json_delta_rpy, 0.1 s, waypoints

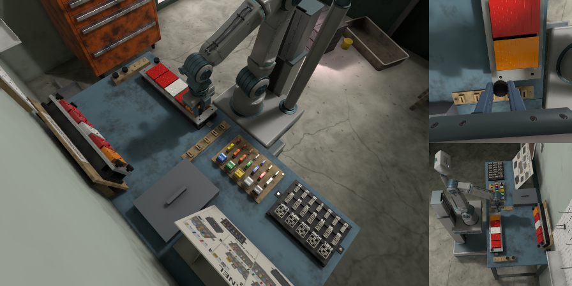R 347 -26 107, -1 -1 -100, -100 0 1, 24. Base. Camera 713 376 873, -36 -30 -88, -71 70 5

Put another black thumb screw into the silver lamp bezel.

{"arm": {"position": {"x": 0.1, "y": 1.1, "z": -12.4}, "rotation": {"roll": 0.3, "pitch": 0.0, "yaw": 0.3}, "grip": 0.09}, "base": {"forward": 0.0, "left": -0.1, "turn_left": 0.0}}
